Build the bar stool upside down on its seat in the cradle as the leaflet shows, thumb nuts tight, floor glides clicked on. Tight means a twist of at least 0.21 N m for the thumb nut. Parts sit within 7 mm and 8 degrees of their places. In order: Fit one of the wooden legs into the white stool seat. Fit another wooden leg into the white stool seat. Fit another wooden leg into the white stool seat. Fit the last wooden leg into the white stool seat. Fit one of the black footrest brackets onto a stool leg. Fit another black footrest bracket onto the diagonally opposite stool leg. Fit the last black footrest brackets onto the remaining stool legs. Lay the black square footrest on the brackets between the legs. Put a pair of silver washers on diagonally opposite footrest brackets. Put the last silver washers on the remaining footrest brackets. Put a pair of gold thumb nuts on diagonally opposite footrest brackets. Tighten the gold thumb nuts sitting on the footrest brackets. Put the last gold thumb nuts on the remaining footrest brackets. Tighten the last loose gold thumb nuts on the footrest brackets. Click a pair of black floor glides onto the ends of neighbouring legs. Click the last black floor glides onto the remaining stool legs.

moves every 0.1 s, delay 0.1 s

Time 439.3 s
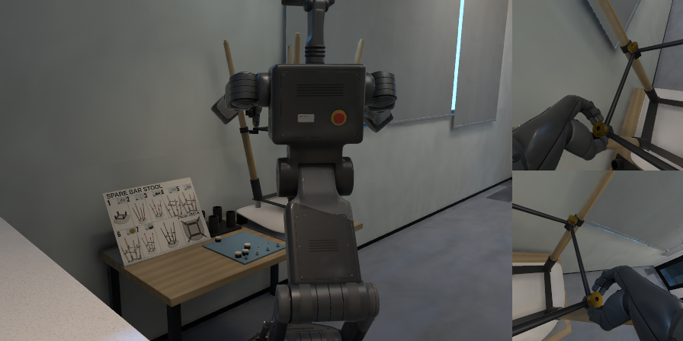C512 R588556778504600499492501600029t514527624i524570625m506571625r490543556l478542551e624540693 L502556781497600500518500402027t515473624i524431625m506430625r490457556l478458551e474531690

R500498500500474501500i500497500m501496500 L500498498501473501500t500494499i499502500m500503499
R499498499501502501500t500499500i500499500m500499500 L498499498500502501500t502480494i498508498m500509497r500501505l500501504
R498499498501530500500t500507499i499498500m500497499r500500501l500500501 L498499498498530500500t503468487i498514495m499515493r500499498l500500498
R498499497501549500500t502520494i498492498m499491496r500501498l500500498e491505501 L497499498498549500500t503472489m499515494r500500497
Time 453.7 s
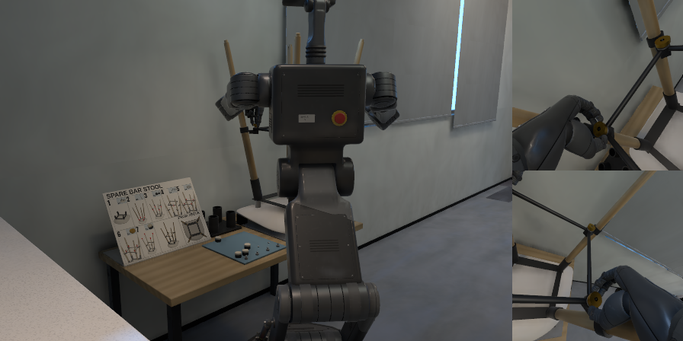C512 R589556779504600499481501598023t514530624i524568625m506568625r490540565l478539559e628538693 L502556781496600500530501404023t516470624i523432625m506432625r490460565l479461559e474529690

R499498500502555499500t503518494i499489497r500500497l501501497 L500498499499555499500t501485495i499508498m500507498r500500497l501499498e488492498
R499498500502551499500t503514496i499491498m500492497l501500498 L501497499499551499500t500486496i499507498m500506498l500500498
R499498499502533499500t501505498i499497499m500497499r500501500l500500501 L501497499500533499500t500495499i500503500m500502500r500499500l500501500
R500498498501511499500t500499500i499501500m500501500r500500502 L502498499500511499500t500501500i500499500m500499500r500500502l500500501
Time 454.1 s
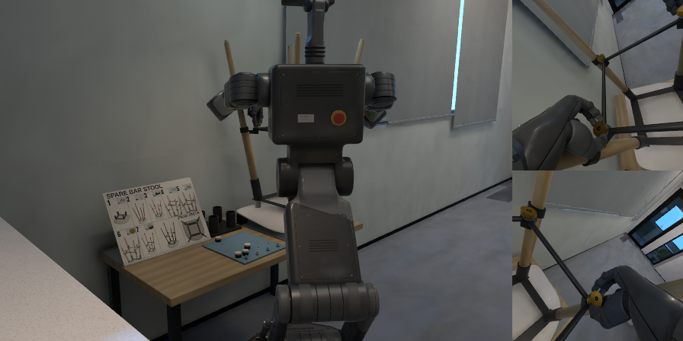C512 R588556779503600499554499584021t514531623i524568625m506567625r490540561l479540555e615536696 L501556781496600500455498411022t516469623i523432625m506433624r490460561l479460555e468527689

R502498498500484500500i500502500 L501498498501484500500t500501500i500499500m500499500
R502498498498463500500t500499500i500502500m500502500 L501498498501462500500t500501500i500499500m500499500l500500501
R501498498498450500500e536506491 L501498498502449500500i500499500
R500499498498445500500 L501499499502444500500
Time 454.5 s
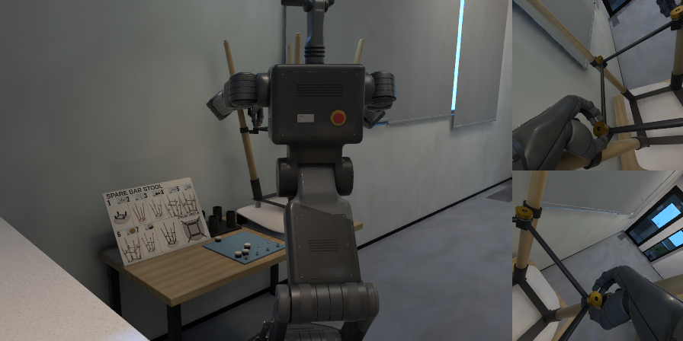C512 R588556779504600500543499590025t514529624i523570625m506569625r490540563l479539557e618538696 L502556781496600500467498406026t516472624i524431625m506431625r490460563l479460557e468528689

R501499499498442501500 L501500499502442500500
R501499500498442501500t501498501i500501501r500500503l500500503 L501499500502442501500t499502501r500500503l501500503
R500498500499458501500t501499501i500497501m501496501 L500498499502458501500t499501500m501500500
Ri500496500 Lt500485496i499507499m500507498r500499500l501500500
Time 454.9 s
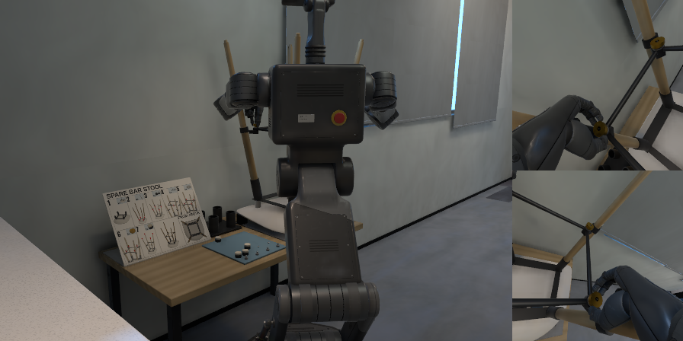C512 R588556778505600499466503594028t514528624i523571625m506570625r490540564l479539558e629537693 L502556781498600500543501410027t516472624i524430625m506431625r490460564l479461558e477527691

R498498498501511501500t501502500i500498500m500499500 L498499498499511501500t503471489i498515496m500514495r500500497l500500497
R498499498501537500500t502516496i499493498m500494497r500500498l501500498 L498499498498537500500t504467486i498517495m499517493r500500497
R498499498502553500500t503527490i499488496m499489495r500500497 L498499498498553500500t503471488i499514496r500500497l501500497
R498498499503557500500t503522492m500490496r500500497l501500497 L498499498498558500500t502474489m500515494r500500497
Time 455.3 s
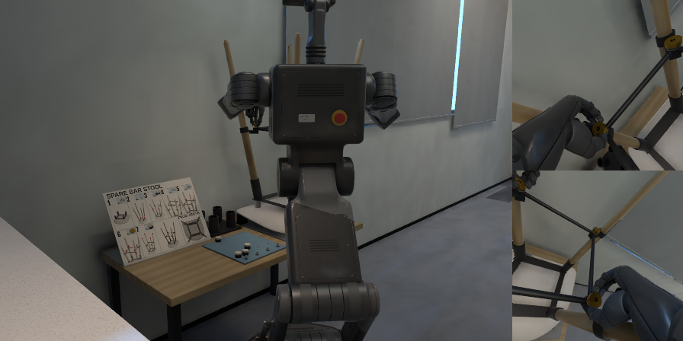C512 R589556779504600499472502596023t514530624i523568625m506567625r490540566l479539560e629538693 L502556781496600500538501408020t516468623i523433625m506432624r490460563l479461557e476528691

R499498499503556500500t504517495i499489497m500491497r500500497l501500497 L499499499498556499500t501477492i499512497m500512496l501499498
R499498499502552499500t504514496i499491498m500492497r500500497 L499499500499552499500t500481494i498509498m500510497r500500497l500500498e494489501
R499498499501543499500t504512497i499493498m499494498r500500497l500500498 L500498500500543499500t499486496i499506499m500508498l500500498
R500498499501525499500t503510498i498494499m499495499r500500497l500500498 L500498499500525499500t499489497i499504499m501506498r500499497l500500498
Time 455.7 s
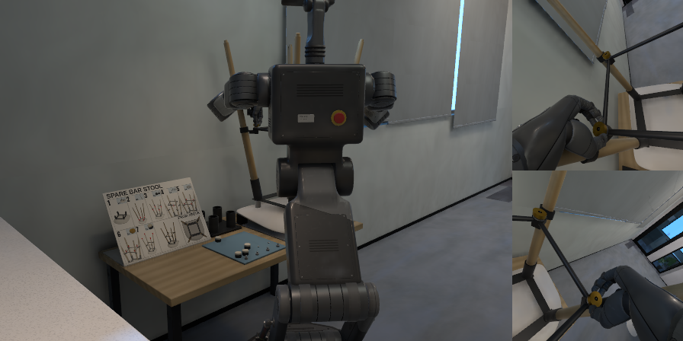C512 R588556778503600500546499589021t514531624i524568625m507567625r490540562l479539556e618537696 L502556781496600499464498407020t516469624i524434625m506433625r490460560l479460554e469528689

Rt503508498l500500498 L501499498500509499500t498492498i500503499m501504499l500499498
Rt503507498i499495499m500496499r500501497l500501498 Lt498497499i500500499m500502499
Rt502504499i500496499m501498499l500501498 Lt498497499r499498500l500499500
Rt502503499m501499499l500501499 L501499499t499496499
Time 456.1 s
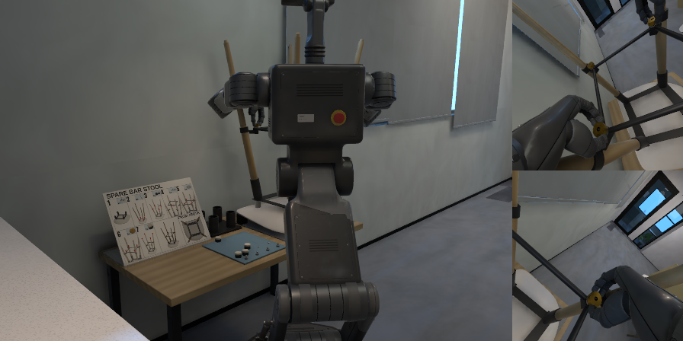C512 R588556779504600500564498577022t515531624i524568625m506567625r490540558l479540553e612535697 L502556781497600500444498417023t515470624i524433625m506432625r490459557l479460552e469525690

Ri499497499r499502500 Lt500493498i499502500m500504499
Rt501502500i499498500m500499500r500501500 Lt500495499i500501500m500503499
Rt500501500i500499500r500499500 Lt500499500i501500500m500501500r500501500
R500499499499492500500t500499500i500501500m500501500 L500499498500492500500t500501500i500499500m500499500
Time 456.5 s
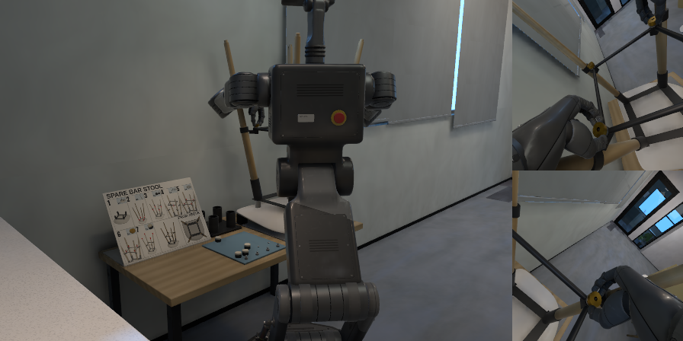C512 R588556779504600500564498577024t515530624i524568625m507568625r490542557l478541552e612535697 L502556781497600500444498417023t515470624i523433625m506432625r490458557l478459552e470525690

R500499499499473500500t500499500i500502500 L500499498501473500500t500502500i500498500m500498500
R501499499498457501500t500498500i500502500m500502500e535507492 L500500498501456501500t500502500i500498500m500498500
R501499498498447501500t500497500i500503500m500503500 L501498499502447501500i500499500
R501498498498443501500t500498500i500501500 L502498499502443500500
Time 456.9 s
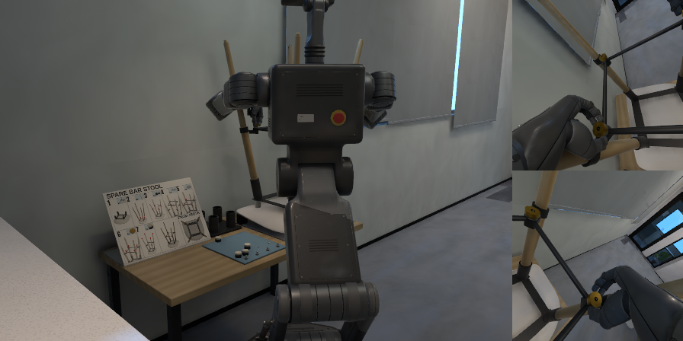C512 R588556779504600499536499593027t515528624i524570626m506569625r490540557l478541552e620537695 L502556781496600499474499404027t515473624i524431625m506430625r490459557l478459552e468528689

R501499499499442501500t500497500i500499500m500501500r500500502l500499502 L501498499503442500500i500501500
R501498500499448501500t500502500i500495500m500496500r500500509l501498507 L500499499502447501500t500499500i500501501m500503500r500501509l501502508
R500498500500467501500i500494500m500495500 L500498499501467501500i500503501m500505500
R499498499500493501500t501500500i500498500m500498500 L499498499500493501500i500499500m500501500
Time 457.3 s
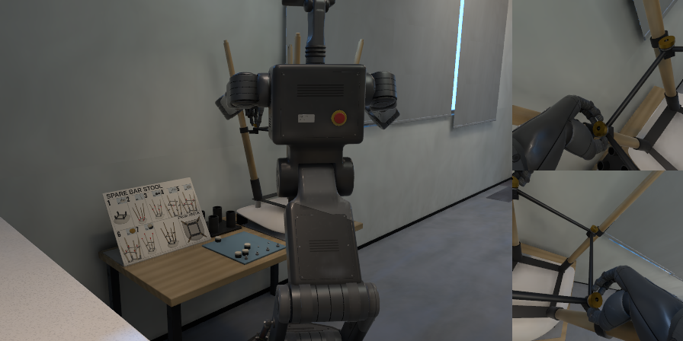C512 R588556778504600499460502592030t515526624i524570626m506570625r490540561l479539555e629537693 L502556781497600500549501413028t515473624i524431625m506430625r490459560l479460554e478527692

R498499498501523500500t501508498i499496499m500497499r500501500 L498499498499522500500t501492498i499502499m500503498r500499500l500499500
R498499497501544500500t501513497i499494498m500495498r500500497l500500498 L498499498498544500500t501486496i499505498m500505497r500500497l500500497
R498499498502556500500t501516496i499493498m499493498l501500497 L498499498498556500500t501488497i499505499m500505498r500500497l501500497
R499498499502557500500t502514496i499493498m499492497r500500497 L499498499498557499500t500486496i499506499m500508498r500500497l501500497
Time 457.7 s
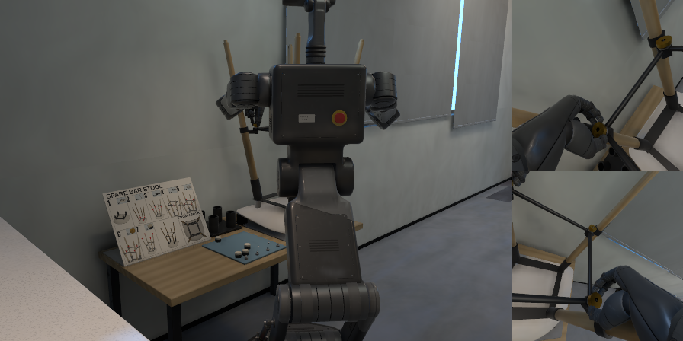C512 R588556778503600499479501598023t515529624i524566625m507568625r490541565l479539559e628538693 L502556781496600499531501405022t516469623i523434625m506432624r490459564l479461558e474528690

R499498500502554499500i499493498r500500497l501501497 L499499499499554499500t500483495i499507498m500509497r500500497e487495498
R500498500502551499500t502510498i499494499m500493498l500500498 L499498499499551499500l500500498
R500498499501536499500t500504499i500498499m500497499r499500500l500499500 L500498499500536499500t500493498i500503499m500504499r500499500l501500500
Rt499500500i500501500m500501500r500500502l500500502 L501498499t500501500i500499500m500499500r500500502l500500501
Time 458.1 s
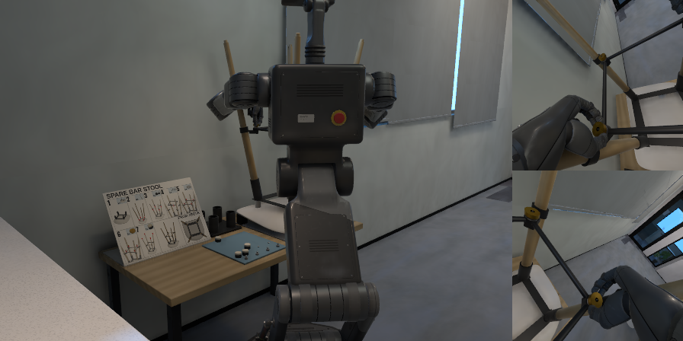C512 R588556779503600500552499586022t515530624i524565625m506568625r490540561l479539555e616536696 L502556781495600500458498409020t517468623i523434625m506432625r490460561l479461555e468527689

R501498498500489499500t500499500l500500502 L501498499501489499500t500501500i500498500m500498500
R501499498499466500500t501499500i500502500m500502500e528507494 L501498498501466500500t499502500i500498500m500498500l500500501
R502499498498451500500t501498500i500502500m500502500 L501499498501451500500m500499500
R502499498498445500500t500498500i500502500 L501499498502445500500i500499500
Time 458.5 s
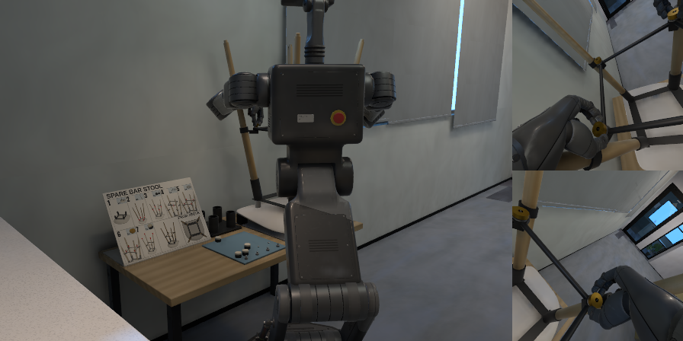C512 R588556779504600500546499589025t515528624i524567625m506569625r490540563l479539557e618537696 L502556781496600500464499407025t517470624i523432625m506430625r490460563l479461556e468528689

R501499499498443501500m500499500 L501499499502443500500
R500499500498441501500m500499500 L501499500502442500500
R500497500499454501500t500501500i500497500m500495500r500500503l500500503 L500498500502454501500t498500501i500503501m500504501r500500503l500500503
R500497500500476501500t501507499m500497499r500500502l500500502 L500498499501476501500
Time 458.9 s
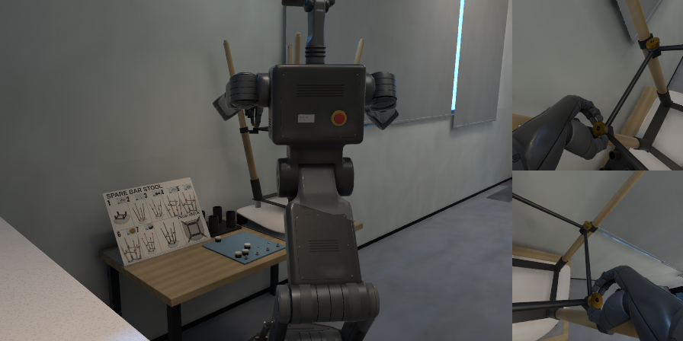C512 R588556778504600499470502595028t515527624i524569625m506570625r490540563l479539557e629537693 L502556781497600500540501408026t517471624i523431625m506429625r490460563l479461557e476528691

R499498499501505501500t502519495i499491498m500492497r500500499l500501499 L499499498500505501500t499502500i500501500m501500500
R498499498501532500500t502526491i498489496m500489495r500500497 L498499498498533500500t501487496i499504498m500505497r500500499l500500499
R498499497502550500500t501521493i498490497m500490496l501501497 L498500497498550499500t503477492i499508497m500510495r500500497l500500497
R498498498502557500500t502518494m500489496r500500497 L498499498498557499500t502478493i499509498m499511496l501500497
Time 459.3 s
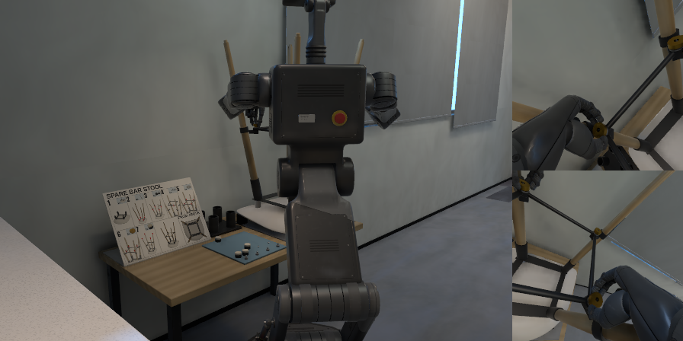C512 R588556779504600499468502595021t515531624i524566625m506568625r490540563l479539557e629537693 L502556782496600500541501409024t515471624i523433625m506431625r490460565l479461559e477528691

R499498499502556500500t503517495i499492498l501501498 L499499499498556499500t500480493i499510497m500511496r500500497l501499497
R500498500502552499500t503515495i499493498m499490497r500500497l500500498 L500498500499553499500t498480493i499511497m500512496r500500497e491488500
R501498500502545499500t502510497i499495499m499494498 L500497500500545499500t498486495i499507498m500508497r500500498l500500499
R501498499501528499500t500503500i500499500m500498500r500500501l500500501 L500497499500528499500t500496499i500501500m500502500r500500501l500501501
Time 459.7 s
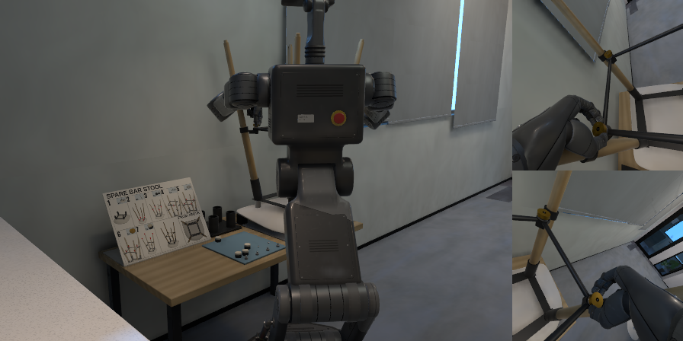C512 R588556779503600500543499590021t514531624i524565625m506568625r491540560l479540554e618537696 L502556781496600499467498406020t518468623i523435624m506433624r490460561l479460555e468528689

R501498498500506499500t499500500i500501500m501501500 L501498499500506499500t501500500i500498500m500499500r500500502
R501498498499479500500t500499500i500501500m501501500e518502497 L501498498501479500500t500501500i500498500m500498500
R501499498499459500500t500499500i500502500m500502500 L501499498502459500500t500501500i500498500m500498500e497512497
R502499498498448500500t500499500i500502500m500502500 L502499498502448500500
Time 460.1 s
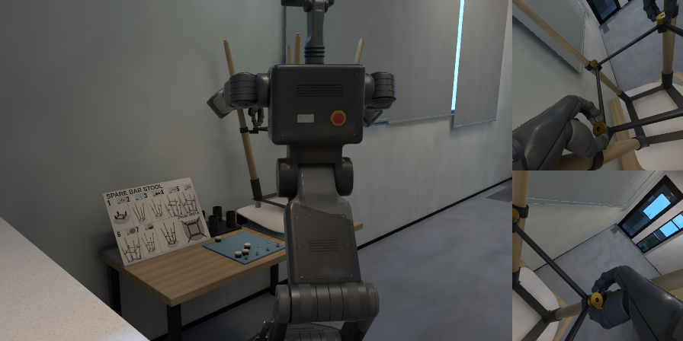C512 R588556779504600500554498584025t514528624i524567625m507569625r491540561l479540555e615536697 L502556782496600500455498411024t518470624i524433625m506430625r490460562l479461556e468526689

R501499499498444500500t500500499 L501499499502444500500
R500499499498442501500m500500499 L501499499502443501500i499499500
R500499500498444501500t501501500i500499500m500497500r499500505l500499504 L500499499502445501500t497501500i500500501m500502500r500500504l500500503
R501498500500462501500i500497500m500495500 L500498499501462500500i500503500m500505500
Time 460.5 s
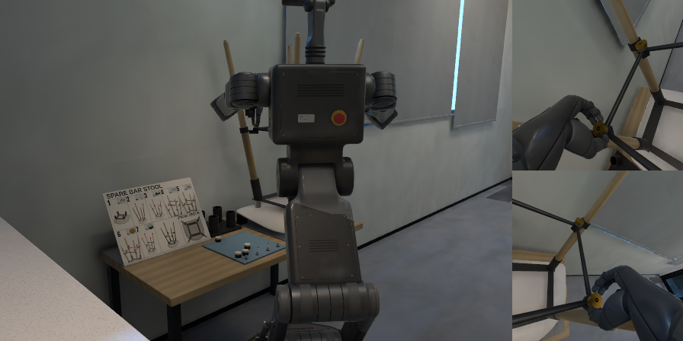C512 R588556778505600499482502598028t514527624i524569625m507571625r491540561l479540555e628537693 L502556781497600500528501404026t518471624i524431625m506429625r490460563l479461556e473528690

R500497499501487502500 L500498499500487500500t498498500i500501500m500502500r500500502
R499498498501517501500t501505499i500499500m500498499r500500501 L499499498499517500500t501484496i499507498m500506498r500499498l500499499
R498498498501540500500t502520494i499492498m499492497r500500498l500500498 L499499498499541500500t502477492i499509497m500508496r500500497l501500497
R497499498502553500500t503531488i498486496m499487494r500500497l501500497 L498499497498554500500t502482494i499508498r500500497l501500497e465507490
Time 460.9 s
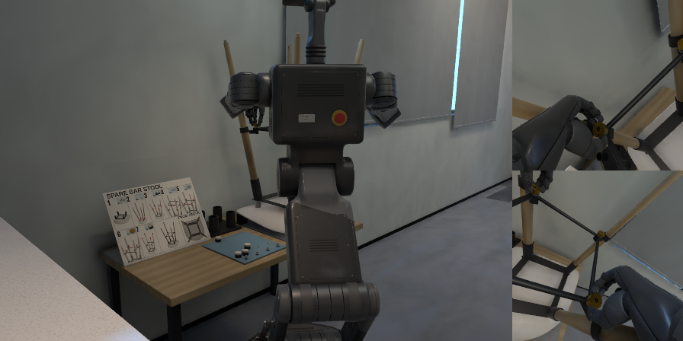C512 R589556779503600500460502592025t515528624i524567625m507568625r490540566l479539559e630537693 L503556782497600500550501413023t516470624i524432625m506431625r490460565l479461559e479527692

R497498499502557500500t504525491i498487496m499489495r500500497 L498499498498557500500t501481493i499511497m500510496r500500497l501500498
R499498500502555500500t504521493m500488496r500500497l501501497 L499498499498555499500t501480493i498512497m500512496r500500497l500500498
R499498499502551499500t504518494i498488497m500490497r500500497 L500498500499552499500t500479493r500500497l500500498e497488502
R500498499502539499500t502510498i499494499m500495499r500500499l500500499 L501498500500539499500t500489497i499506499m500506499r500500499l500500499
